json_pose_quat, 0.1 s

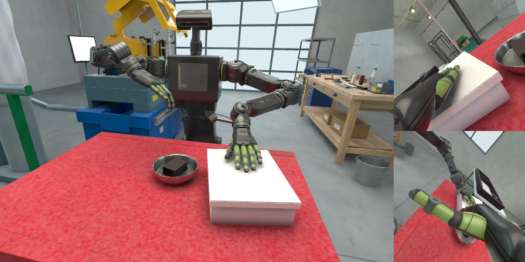R 490 -44 197, 1 10 -99, 9 99 10, 81, tips 123 19 42, 22 110 123, 4 119 124, -14 116 119, -37 122 87. L 591 279 30, 35 6 -94, -93 -14 -35, 27, tips 55 -104 75, 27 -141 99, 5 -152 104, -17 -142 100, -40 -122 85. Camera 1216 278 399, -91 -20 -36, -22 97 1
{"right": {"position": [0.490, -0.044, 0.197], "rotation": [0.002, 0.047, 0.998, 0.051], "gripper": 0.081, "thumb": [0.123, 0.019, 0.042], "index": [0.022, 0.110, 0.123], "middle": [0.004, 0.119, 0.124], "ring": [-0.014, 0.116, 0.119], "little": [-0.037, 0.122, 0.087]}, "left": {"position": [0.591, 0.279, 0.030], "rotation": [0.138, -0.745, 0.642, -0.115], "gripper": 0.027, "thumb": [0.055, -0.104, 0.075], "index": [0.027, -0.141, 0.099], "middle": [0.005, -0.152, 0.104], "ring": [-0.017, -0.142, 0.100], "little": [-0.040, -0.122, 0.085]}}

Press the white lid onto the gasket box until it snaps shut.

{"right": {"position": [0.492, -0.044, 0.197], "rotation": [0.001, 0.047, 0.998, 0.050], "gripper": 0.080, "index": [0.022, 0.112, 0.123], "little": [-0.037, 0.123, 0.086]}, "left": {"position": [0.618, 0.288, 0.022], "rotation": [0.117, -0.756, 0.637, -0.097], "gripper": 0.012, "thumb": [0.055, -0.105, 0.075], "index": [0.025, -0.139, 0.102], "middle": [0.005, -0.145, 0.111], "ring": [-0.017, -0.138, 0.105]}}
